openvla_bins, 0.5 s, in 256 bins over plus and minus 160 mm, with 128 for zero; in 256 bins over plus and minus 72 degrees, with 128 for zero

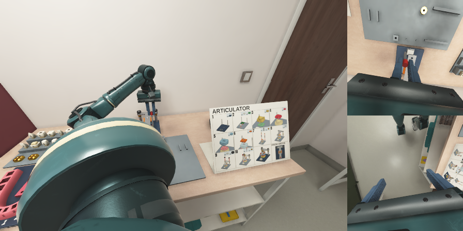R 386 139 45, 0 85 53, -50 -46 73, 110. L -120 -15 625, 0 85 53, -99 6 -9, 15. Base. Head 60 32. Camera 513, 0 -85 -53

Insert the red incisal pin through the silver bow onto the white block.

128 128 128 128 128 128 255 104 124 140 128 122 124 20 128 128 128 128 128
